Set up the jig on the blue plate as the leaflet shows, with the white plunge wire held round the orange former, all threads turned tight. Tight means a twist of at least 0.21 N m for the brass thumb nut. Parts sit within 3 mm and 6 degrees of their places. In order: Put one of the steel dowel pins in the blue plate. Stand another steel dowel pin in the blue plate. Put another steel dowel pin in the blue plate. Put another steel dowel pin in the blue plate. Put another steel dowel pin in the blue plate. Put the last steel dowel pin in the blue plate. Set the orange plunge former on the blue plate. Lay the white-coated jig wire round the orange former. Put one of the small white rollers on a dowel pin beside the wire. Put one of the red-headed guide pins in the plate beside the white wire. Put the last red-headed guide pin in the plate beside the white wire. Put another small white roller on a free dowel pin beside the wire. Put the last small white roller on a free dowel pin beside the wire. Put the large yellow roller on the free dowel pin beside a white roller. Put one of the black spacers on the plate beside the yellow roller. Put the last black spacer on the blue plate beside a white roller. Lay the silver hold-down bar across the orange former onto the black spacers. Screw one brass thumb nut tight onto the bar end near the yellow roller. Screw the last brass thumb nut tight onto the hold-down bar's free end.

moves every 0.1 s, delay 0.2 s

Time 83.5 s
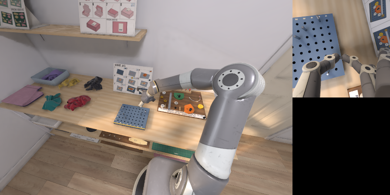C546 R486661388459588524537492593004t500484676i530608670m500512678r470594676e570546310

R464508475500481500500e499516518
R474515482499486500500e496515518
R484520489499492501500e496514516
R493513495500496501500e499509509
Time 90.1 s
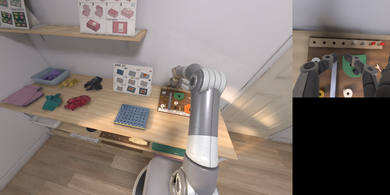C546 R581661448523588541593493465016t500479676i530625657m500519679r470624657e558560328

R524516517501512499500e499530519
R513521509501507499500
R506513503
R501504501
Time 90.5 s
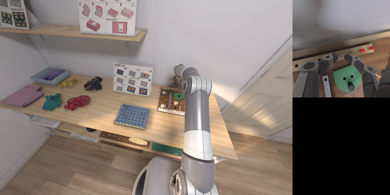C546 R590668454529588537586492450016t500479676i530625657m500519679r470624657e558574336

hold
hold
R500505500
R500508499
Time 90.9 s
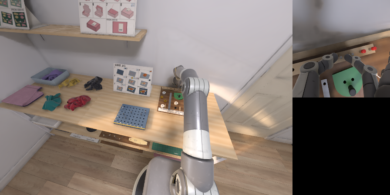C546 R590669455530588537586492450016t500479676i530625657m500519679r470624657e557574337

R500511499
R500510500
R500508500
R500504500t500504500m500495499
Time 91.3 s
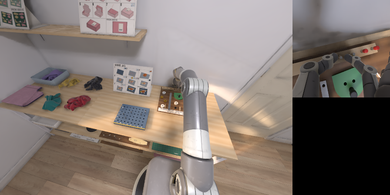C546 R590673455530588537586492450016t500479676i530625657m500519679r470624657e557576337

Rm500494499
Rt500505500
Rt500505500m500495500
Rt500502500m500501500
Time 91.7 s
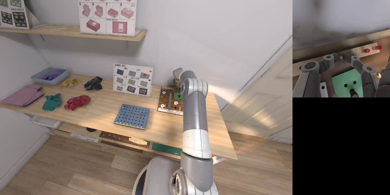C546 R590674455530588537586492450008t500483676i530625657m500514678r470624657e557576338

Rt500502499i500499501m500495498r500499501
Rt500505497i500493506m500489495r500495505
Rt500508496m500485493r500493506
R500500500i500492506m500487494r500492506
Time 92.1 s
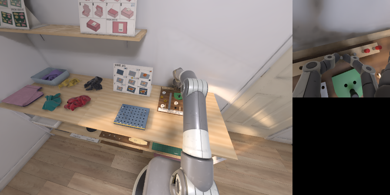C546 R590674454530588537586492450005t500484675i530621660m500512677r470622659e557576338

Rt500508497i500492506m500487495r500492506
R500498500i500492506r500492506
R500486500i500492505r500492505
R498473498500499500500i500492505r500492505
